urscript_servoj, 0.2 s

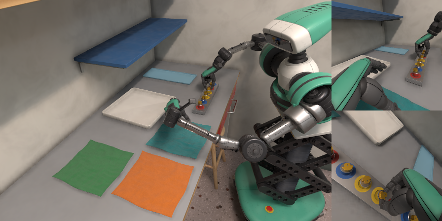R joints -19 86 33 140 61 -79 65, 422 -296 63, -13 4 -99, 96 -26 -14, 8, tips 15 29 124, 15 61 126, 7 44 74, -10 40 66, -22 39 59. L joints 65 17 -23 68 96 -88 -27, 581 34 115, -40 -54 -74, -45 82 -35, 96, tips 15 12 123, 21 -106 124, 4 -106 125, -12 -107 122, -28 -104 102. Torso joints 151. Base. Camera 582 979 760, 7 -82 -56, -100 -5 -5
servoj([-0.3276, 1.5022, 0.5712, 2.4382, 1.0731, -1.3728, 1.1308]) # right
rq_move(233) # right
set_thumb([0.015, 0.029, 0.124]) # right
set_index([0.015, 0.061, 0.126]) # right
set_middle([0.007, 0.044, 0.074]) # right
set_ring([-0.010, 0.040, 0.066]) # right
set_little([-0.022, 0.039, 0.059]) # right
servoj([1.1337, 0.2972, -0.4085, 1.1936, 1.6691, -1.5286, -0.4744]) # left
rq_move(0) # left
set_thumb([0.015, 0.012, 0.123]) # left
set_index([0.021, -0.106, 0.124]) # left
set_middle([0.004, -0.106, 0.125]) # left
set_ring([-0.012, -0.107, 0.122]) # left
set_little([-0.028, -0.104, 0.102]) # left
set_torso([0.151])
set_base([0.000, 0.000, 0.0000])

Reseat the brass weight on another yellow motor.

rq_move(255) # right
set_thumb([0.015, 0.036, 0.122]) # right
set_index([0.016, 0.052, 0.123]) # right
set_middle([0.006, 0.044, 0.074]) # right
set_ring([-0.010, 0.040, 0.064]) # right
set_little([-0.021, 0.040, 0.058]) # right
set_base([0.000, 0.000, 0.0002])
